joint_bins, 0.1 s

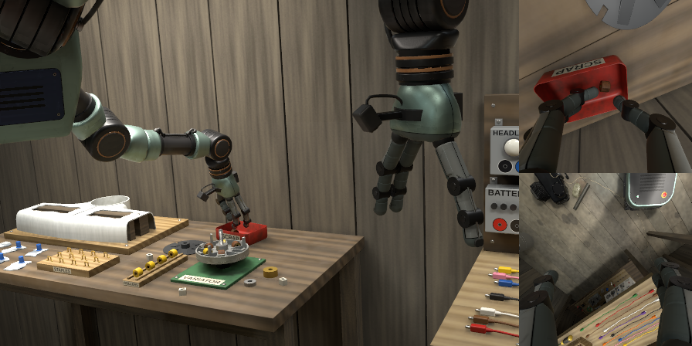R joints -30 130 108 -61 50 108, 448 -431 1121, 0 0 -100, 0 100 0, 126, tips 0 -75 146, 12 74 147, -12 74 147. L joints 27 30 50 16 -63 -94, 571 567 856, 24 25 -94, -23 95 20, 31, tips 0 19 145, 12 -18 147, -12 -41 146. Torso joints 836. Base. Camera 28 -981 1323, 37 91 -21, 92 -39 -7

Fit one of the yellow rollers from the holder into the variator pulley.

128 128 128 128 128 128 255 128 128 128 128 128 128 128 128 128 116 132 147 135 117 124 63 128 128 128 128 128 128 128 128 128 128 128 128 128
